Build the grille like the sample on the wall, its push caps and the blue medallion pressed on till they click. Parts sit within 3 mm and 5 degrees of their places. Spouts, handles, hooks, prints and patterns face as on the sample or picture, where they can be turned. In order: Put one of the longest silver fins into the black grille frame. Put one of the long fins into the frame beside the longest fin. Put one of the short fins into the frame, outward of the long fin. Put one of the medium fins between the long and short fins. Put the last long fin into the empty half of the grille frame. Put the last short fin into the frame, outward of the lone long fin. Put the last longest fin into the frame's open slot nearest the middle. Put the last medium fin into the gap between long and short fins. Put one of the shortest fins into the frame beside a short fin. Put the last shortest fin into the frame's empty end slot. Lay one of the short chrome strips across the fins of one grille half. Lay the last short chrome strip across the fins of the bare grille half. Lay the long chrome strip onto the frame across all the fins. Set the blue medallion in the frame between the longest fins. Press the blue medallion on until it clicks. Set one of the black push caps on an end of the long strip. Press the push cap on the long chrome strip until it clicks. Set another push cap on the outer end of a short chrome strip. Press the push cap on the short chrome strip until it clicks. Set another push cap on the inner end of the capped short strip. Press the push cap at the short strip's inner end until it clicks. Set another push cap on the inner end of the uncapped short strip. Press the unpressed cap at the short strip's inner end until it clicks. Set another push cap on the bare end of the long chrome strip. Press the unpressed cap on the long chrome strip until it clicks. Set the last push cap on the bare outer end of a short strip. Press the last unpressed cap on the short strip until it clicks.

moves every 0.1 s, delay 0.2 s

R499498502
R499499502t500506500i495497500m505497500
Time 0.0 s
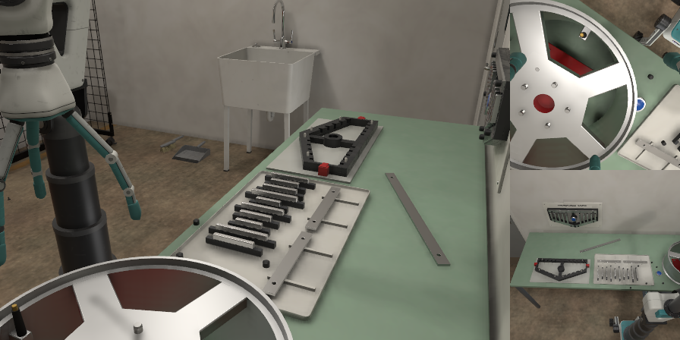C525 R436579384500600500537500593175t500404700i583548700m417548700e345514386

R499500502t500512500i490494500m510494500
Rt500512500i490494500m510494500
R500500501t500511500i491495500m509495500
Rt500511500i490495500m510495500
Rt500511500i490495500m510495500
Rt500511500i491495500m509495500
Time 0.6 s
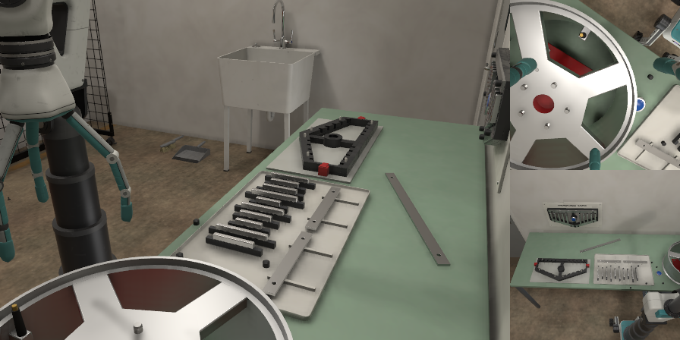C525 R436579384500600500537500593152t500418700i572541700m428541700e345514386

R499499502t500511500i491494500m509494500
Rt500511500i491494500m509494500
Rt500511500i490494500m510494500
Rt500511500i490494500m510494500
R499497503t500511500i490494500m510494500
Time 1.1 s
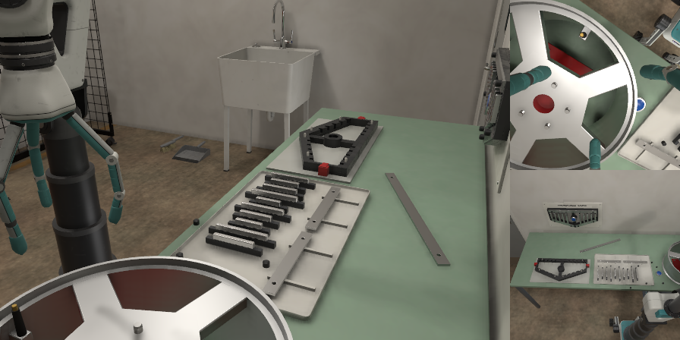C525 R436580384500600500537500593113t500438700i555532700m445532700e345514386

Rt500511500i490494500m510494500
R499497503t500512500i490494500m510494500
Rt500512500i490494500m510494500
Rt500512500i489494500m511494500
Rt500512500i489494500m511494500
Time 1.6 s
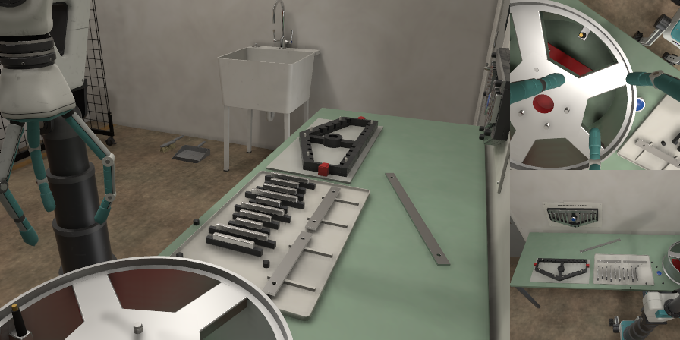C525 R436579384500600500537500593077t500456700i539522700m461522700e345514386

Rt500513500i489494500m511494500
Rt500512500i489494500m511494500
Rt500506500i495497500m505497500
Rt500503500i495497500m505497500
Rt500508498i491495497m509495497
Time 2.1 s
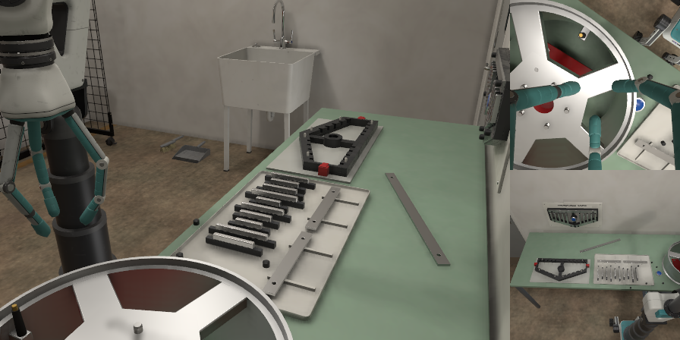C525 R436579384500600500537500593038t500476700i523513700m477513700e345514386

Rt500501500i498499500m502499500 B501503501
B503509503
B506517505
B508525507
B511533509
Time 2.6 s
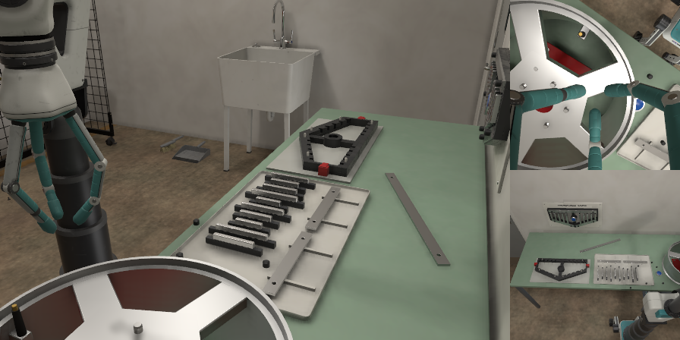C525 R438580385500600501536499593031t500479700i519511700m481511700e348514388

B513540511
B515545512
B517550514
B518555516
B520560518
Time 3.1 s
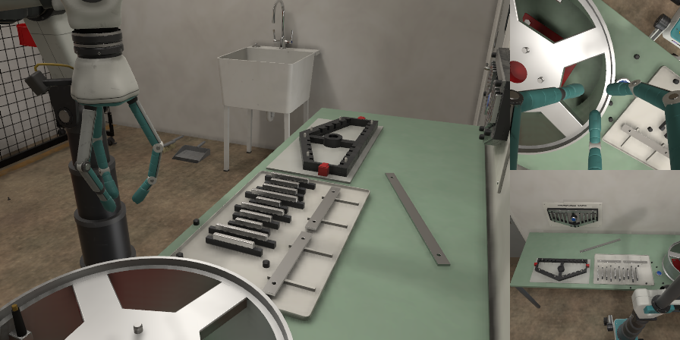C525 R457579405500600500533500594032t500478700i519511700m481511700e369514404

B521564519
B522567519
B522570520
B523571520
B523572521
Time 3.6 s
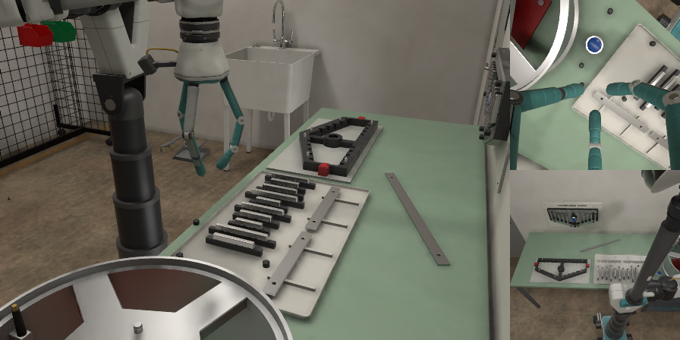C525 R486579437500600500527500596032t500478700i519511700m481511700e399514432

B523571521
B522570520
B522568519
B521566519
B521562518
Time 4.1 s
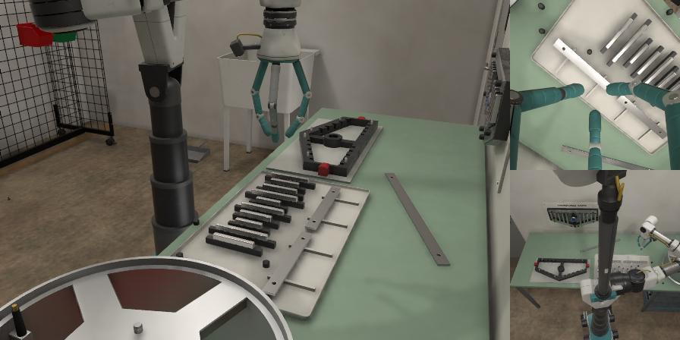C525 R517579476500600500519500598032t500478700i519511700m481511700e430514464

B519558517
B517553515
B515548514
B514542512
B512535510
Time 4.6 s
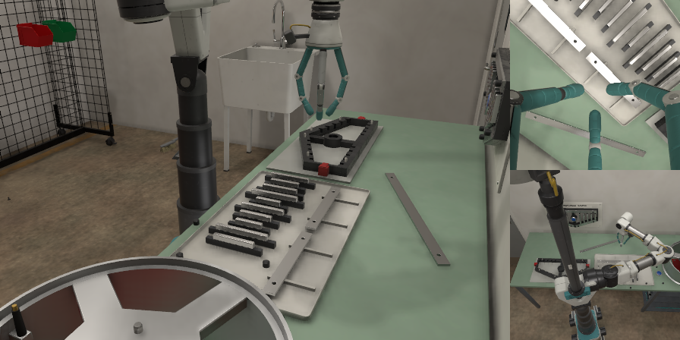C525 R540579509500600500513500599032t500478700i519511700m481511700e452514491

B510528508
B507521506
B504514504
hold
hold
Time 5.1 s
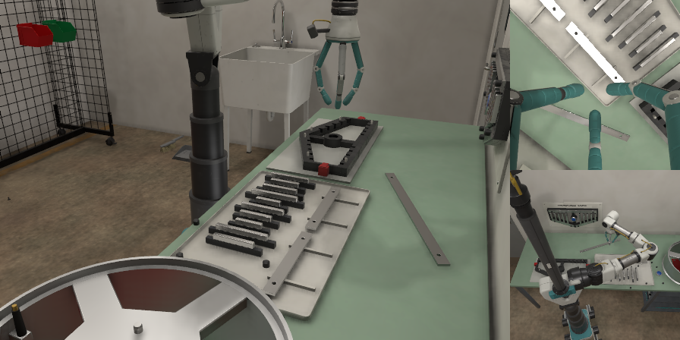C525 R551579527500600500510500599032t500478700i519511700m481511700e462514504

hold
hold
hold
hold
hold
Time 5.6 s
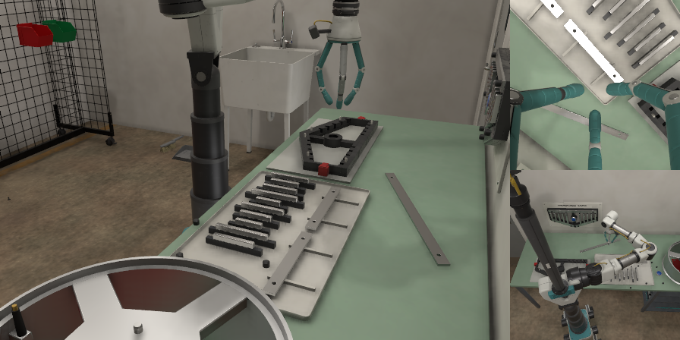C525 R551580527500600500510500599032t500478700i519511700m481511700e463514504

hold
hold
hold
hold
hold
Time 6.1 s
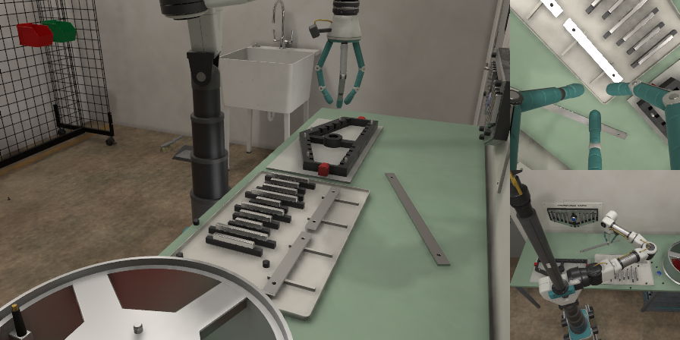C525 R551579528500600500510500599032t500478700i519511700m481511700e463514504

R499497501500498499500
R499496501500496498500
R499494500500494496500
R499492499500492495500
R500490498501489492500
R503488496500487489500
R506487494500486485500
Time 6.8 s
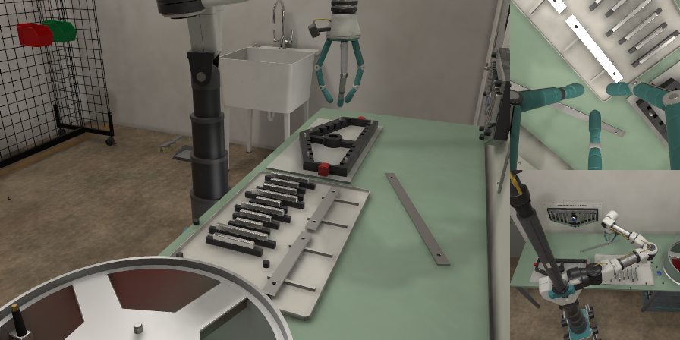C525 R552578527504600500504499600032t500478700i519511700m481511700e460513504

R510487493499487482500
R513486492498487480500
R515484491497487477500
R516481491495486475500e459495503
R515476492494485473500e454496506
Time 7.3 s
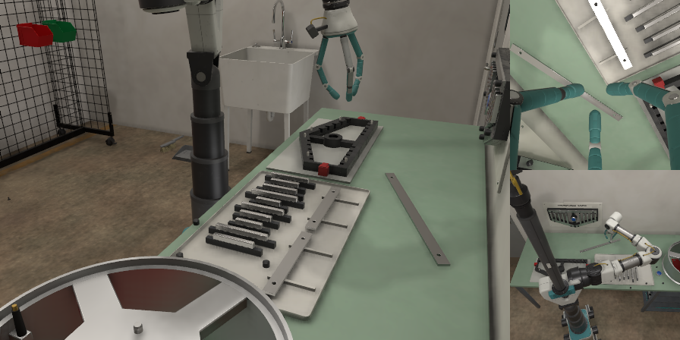C525 R557573524524597502486501599032t500478700i520511700m480511700e448510504

R514470493492484471500e451497508
R512465495490483469500e448496511
R510459497488481468500e447496513
R506453501486480466500e445495517
R502446505484480464500e442497520
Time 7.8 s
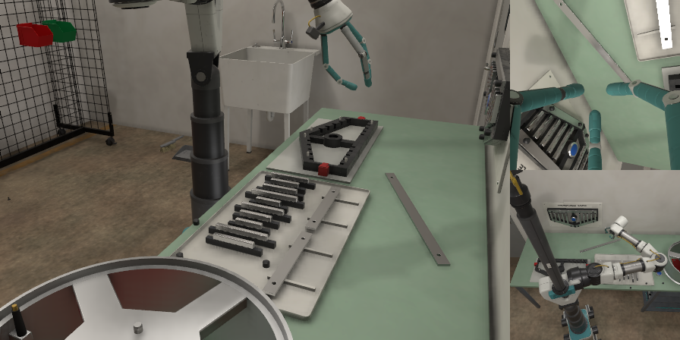C525 R564564521553585502471516594032t500478700i520511700m480511700e435509506

R498443506481481464500e443497522
R497445503478484466500e452497521
R498455499477487471500e463494517
R499467500477488476500e476490514
R498478506477488480500e481489511
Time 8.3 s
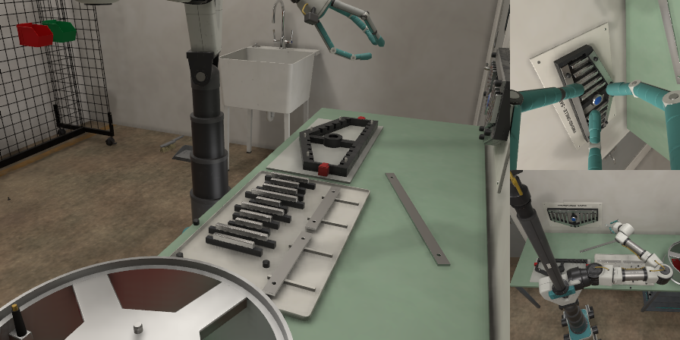C525 R568543521584553505464550578032t500478700i520511700m480511700e415508513

R496486515478485484500e485488509
R498493522476481486500e493491505
R505499523471477487500e504497498
R515509521466473487500e518504489
R520521520462470489500e529511483
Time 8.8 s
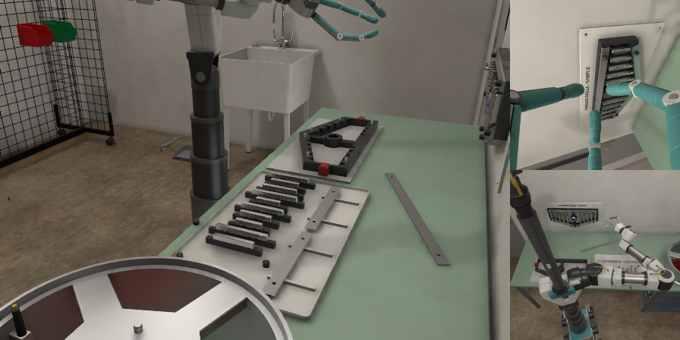C525 R568532525595529510470582549032t500478700i520511700m480511700e408504517

R519538522460467492500e536514481
R513555526459464496500e539515481
R503563533460462499500e539515484
R490555547466460501500e533512487
R473536565475458504500e523508491
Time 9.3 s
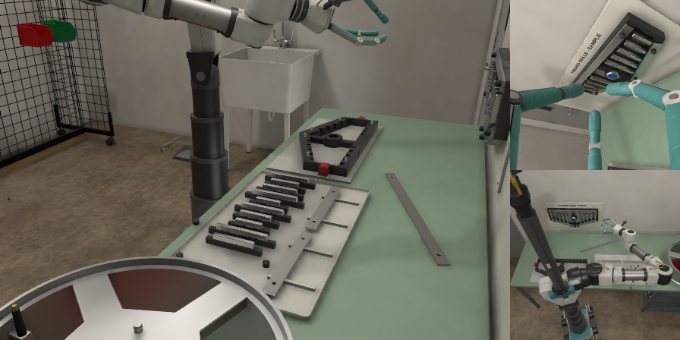C525 R574543534589528535474596490032t500478700i520511700m480511700e421509510

R456520576482459509500e515506495
R443514574484461514500e510504497
R436517560482466518500e506503498
R435523541479471521500e505503497
R437528521477477523500e506502498
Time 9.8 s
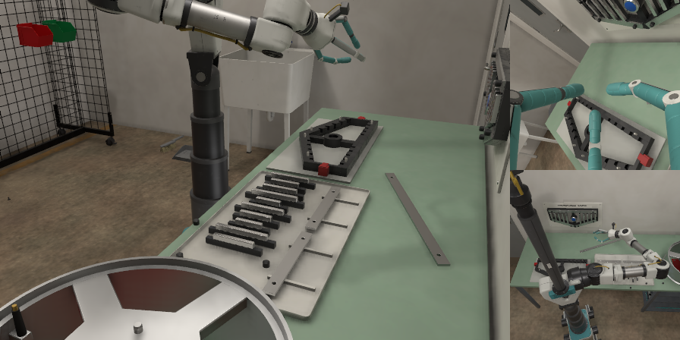C525 R562556558564546562483587453032t500478700i520511700m480511700e427511508

R441530503474483524500e506503497
R446529487473489523500e504502499
R452526475471494521500e503502499
R459522466471498519500e502501499
R465517461472501517500e503501499
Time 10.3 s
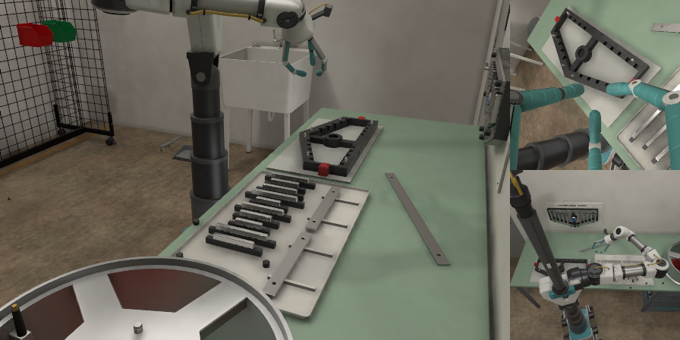C525 R534570564525580554479559422032t500478700i520511700m480511700e429512508

R471512459473504515500e503501499
R475507460475505513500e503501499
R480503463477506511500e502500498
R483500466480507508500e501500500
R486498471483507506500
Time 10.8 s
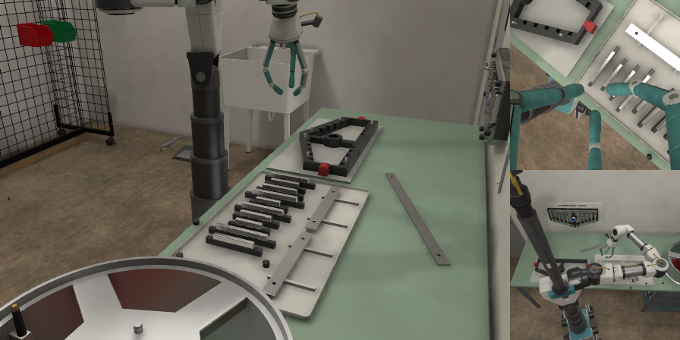C525 R520578547507597522469523408032t500478700i520511700m480511700e430512507

R489497476487506505500
R492497483490504504500
R495497490493503503500
R497498495
hold
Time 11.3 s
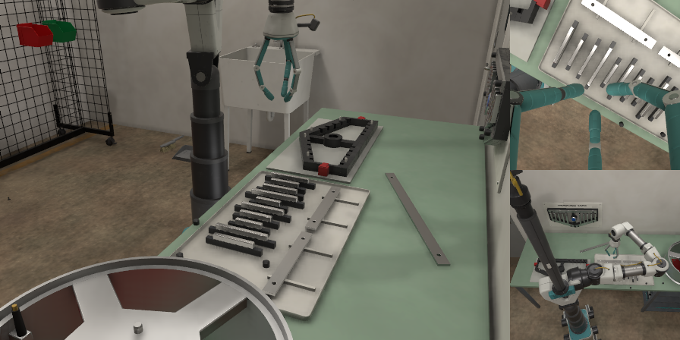C525 R515578535501600503460503408032t500478700i520511700m480511700e431512507

hold
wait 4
R500499502
hold
hold
R500500502
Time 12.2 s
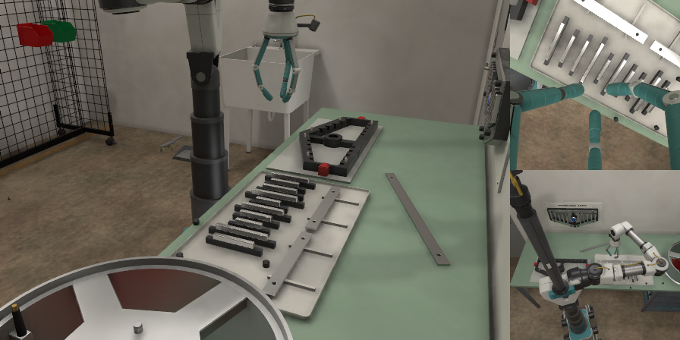C525 R515578534500600500459500409032t500478700i520511700m480511700e431512507

R500503502e496501501
R500508502e496501502
R499515501e495505502
R499521501e494510502
R499527501e495516502
R500532502e495520502
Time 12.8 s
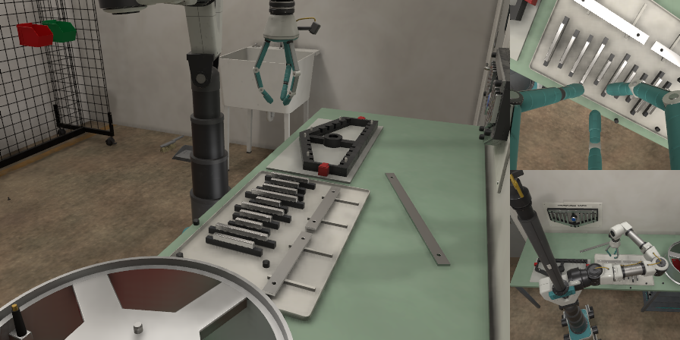C525 R515581534500600500459500409032t500478700i520511700m480511700e431513507

R500538502e496520502
R500538502e496521502
R499537501e496521502
R499531501e496521502
R500528501e496520502
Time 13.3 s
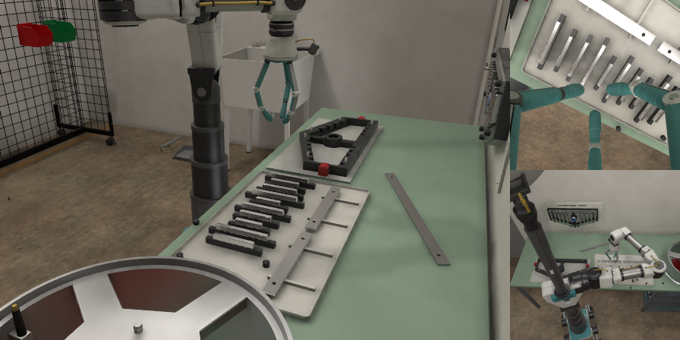C525 R515595534500600500459500409032t500478700i520511700m480511700e431521507

R500528502e497521502
R500529502e497522502
R499530502e497522503
R499530501e497522503
R499530501e497521503
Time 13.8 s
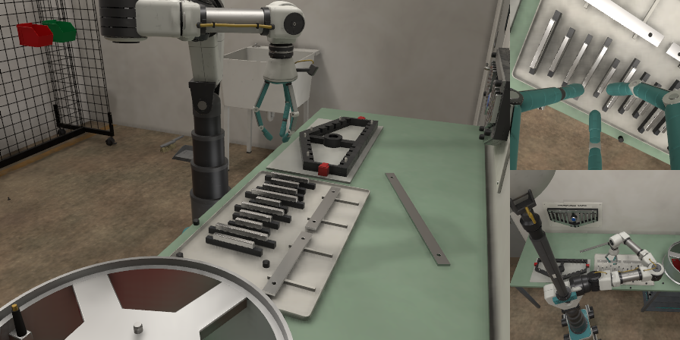C525 R515606534500600500459500409032t500478700i520511700m480511700e431528508

R500530501e498519503
R500530501e498518503
R500528501e498517503
R499526501e498516504
R499526502e499515504
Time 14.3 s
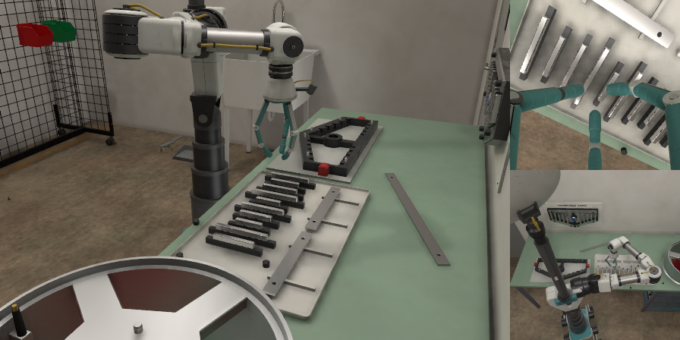C525 R515619534500600500459500409032t500478700i520511700m480511700e431538509

R499526502e499514505
R500527502e499513505
R499527502e499512506
R500526501e499510507
R499523501e498509508
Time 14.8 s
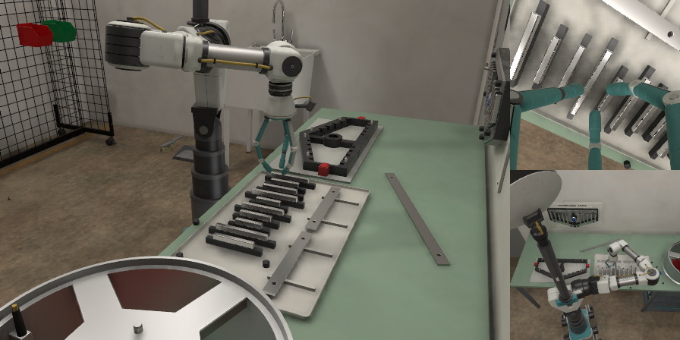C525 R515629534499600500459500409032t500478700i520511700m480511700e431543510

R499518501e498506509
R499512501e498500508
Re498497505
R499501502
hold
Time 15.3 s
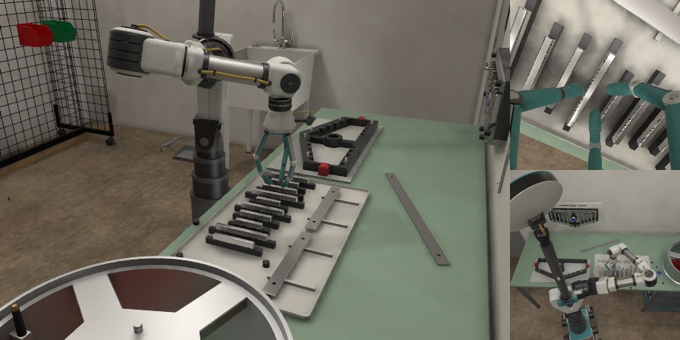C525 R515637534500600500459500409032t500478700i520511700m480511700e431545513

hold
hold
hold
Re497506499
Re496515497
Re496523495
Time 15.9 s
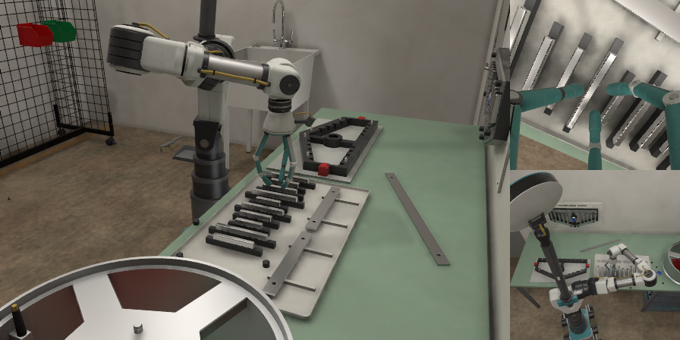C525 R515638534500600500459500409032t500478700i520511700m480511700e431545513

Re496528494
Re497529494
Re496531494
Re497529495
Re499527496
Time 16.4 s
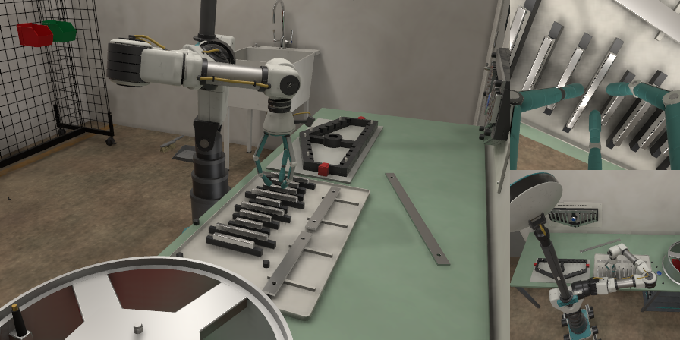C525 R515638534500600500459500409032t500478700i520511700m480511700e430555511

Re498527496
Re499525497
Re500524498
Re499524498
Re500522499
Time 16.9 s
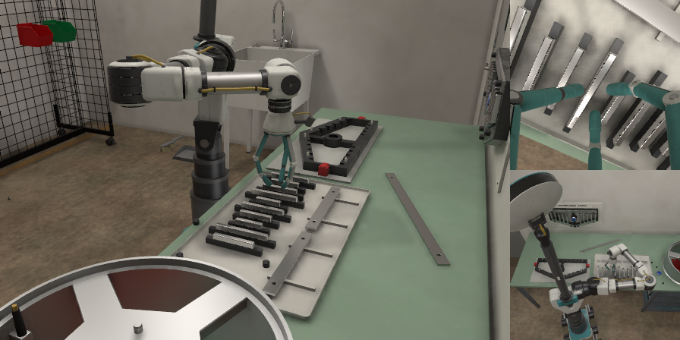C525 R515638534500600500459500409032t500478700i520511700m480511700e430565509

Re499519499
hold
hold
hold
hold
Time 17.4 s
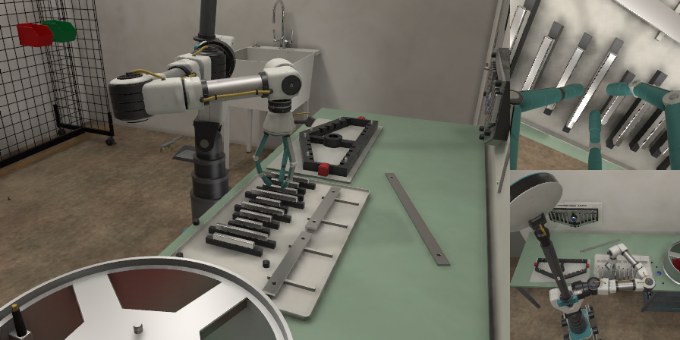C525 R515638534500600500459500409032t500478700i520511700m480511700e430571509

hold
R499507500500500499500
R499514499
R499522499
R499524499
R499522501
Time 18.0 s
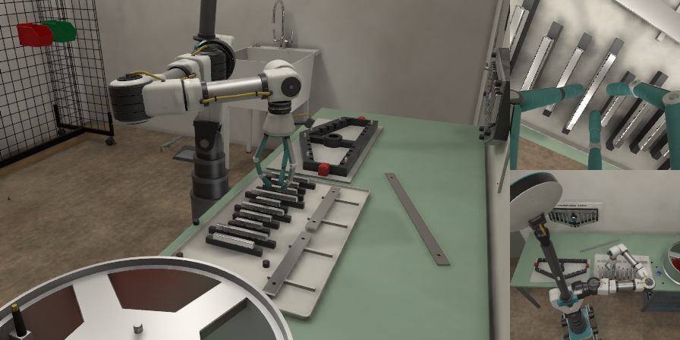C525 R515640534500600500459500409032t500478700i520511700m480511700e430572509

R499518501t500504500i497498500m503498500
Rt500506500i495497500m505497500
Rt500506500
R499501501t500506500i495497500m505497500
Ri495497500m505497500
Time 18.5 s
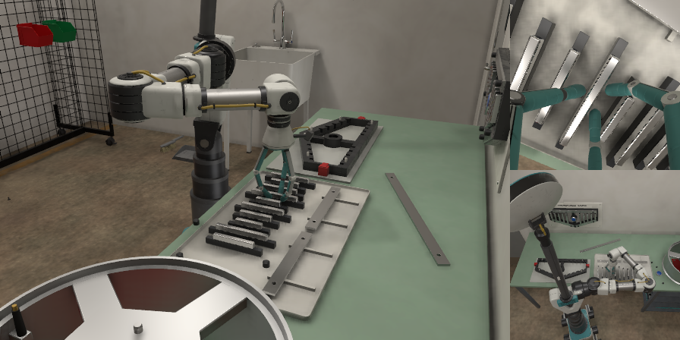C525 R515648533500600500459500409024t500483700i516509700m484509700e429571509

Rt500513495i484491493m516491493
Rt500528487i467480482m533480482
Rt500533484i464477479m536477479
R500497501t500529487i477480487m523480487
R500489501t500527488i474480484m526480484
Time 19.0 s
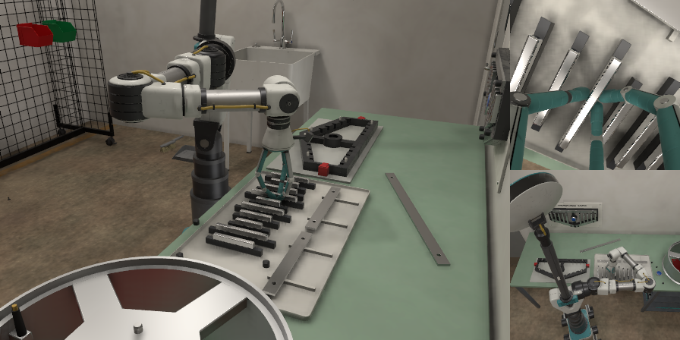C525 R515648533500600500459500409006t500488698i504507696m496507696e429571509

R500478503e499505500
R504460510
R509447521
R521450540i474479484m527479484
R531461559
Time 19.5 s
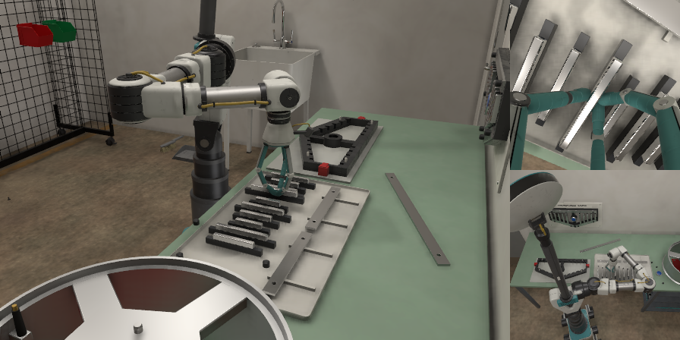C525 R516641535501600500459500409006t500488698i504507696m496507696e431572509

R538477573500499501500
R541488581
R543495583501500501500
R543497585
R543498585e611499517
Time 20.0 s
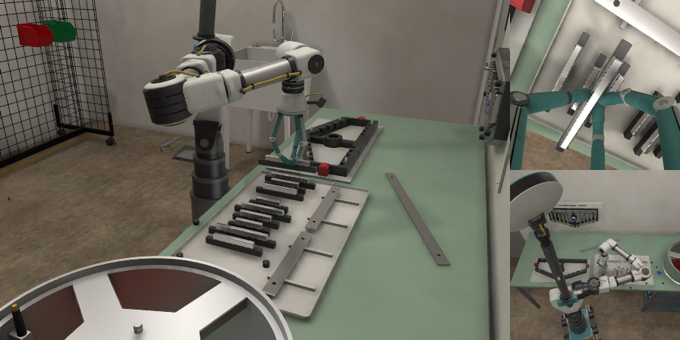C525 R528630557500600500460500408006t500488698i504507696m496507696e465571503

R543498586e609498527
R543498585e605496538
R543498585e598496545
R543499585e592496554
R543499585501500500500e583497558
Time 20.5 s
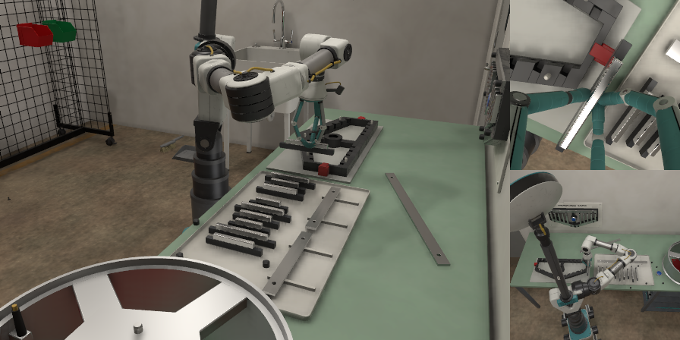C525 R545629590499600500459500409006t500488698i504507696m496507696e509570515

R543499585e576497564
R543498585e568497568
R543498585e560496570
R543499585501500499500
R543501584
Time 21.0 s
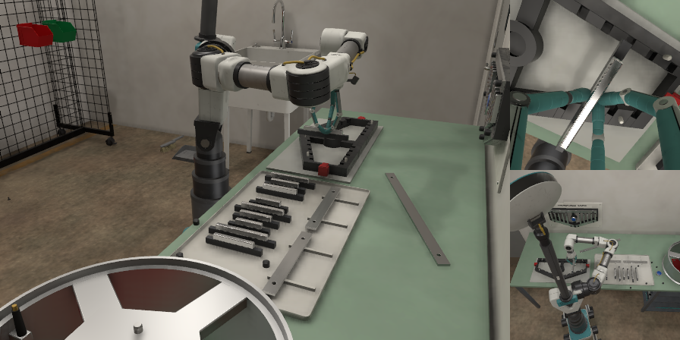C525 R562629622498600501459500409006t500488698i504507696m496507696e540568541

R542503582
R537509573
R530516561
R520521541501500499500
R511522523
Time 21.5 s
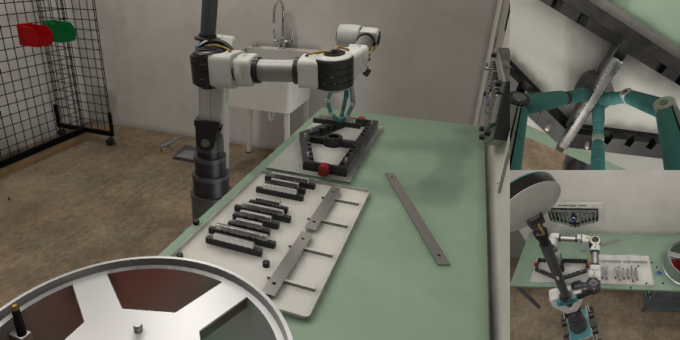C525 R578631653498600501459500409006t500488698i504507696m496507696e555568570

R504516509
hold
hold
R499500501
hold
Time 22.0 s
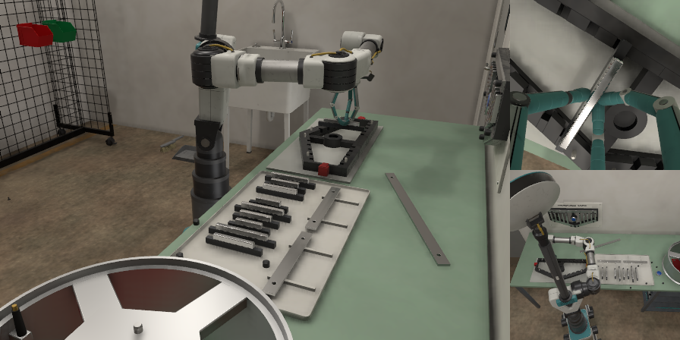C525 R582637660499600502459501409006t500488698i504507696m496507696e557571574

hold
R499502502501499499500
R498505502501499498500
R498507502
R498506502
R499506502
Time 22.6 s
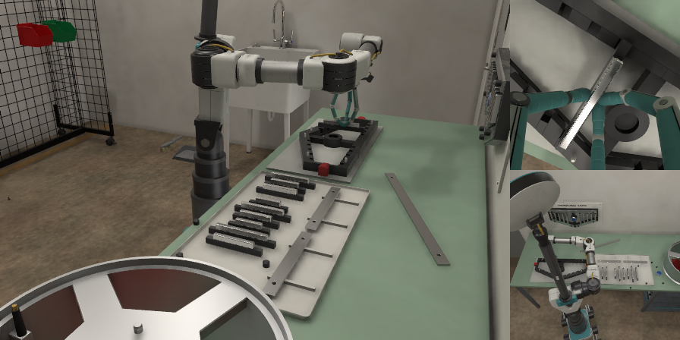C525 R582639661500600503460503408006t500488698i504507696m496507696e556572574

R499507501
R499509501t500526489i474478483m527478483
R499510501
R499509501i474480484
R499508501t500520492i480485489m520485489
